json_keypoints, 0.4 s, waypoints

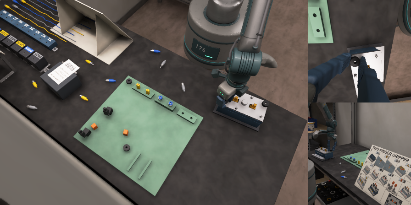R 446 209 84, -12 4 -99, -93 33 13, 24. Base. Camera 948 195 810, -41 -27 -87, -53 85 -1
{"arm": {"points": [460.4, 204.5, 203.3, 466.3, 201.9, 81.4, 425.2, 216.6, 87.1]}, "base": [0.0, 0.0, 0.000]}

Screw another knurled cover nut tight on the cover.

{"arm": {"points": [457.3, 200.0, 203.8, 455.7, 205.8, 83.5, 449.7, 225.2, 86.2]}}
